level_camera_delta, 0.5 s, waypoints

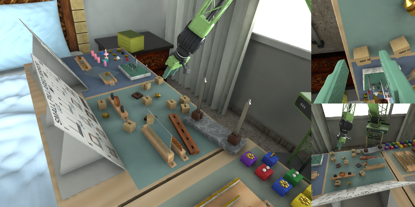R 87 501 937, -32 89 33, -72 0 -69, 49. Base. Camera 585, 3 59 81, 100 -4 0

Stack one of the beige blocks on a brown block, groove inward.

R470542547506500505500 B500500500
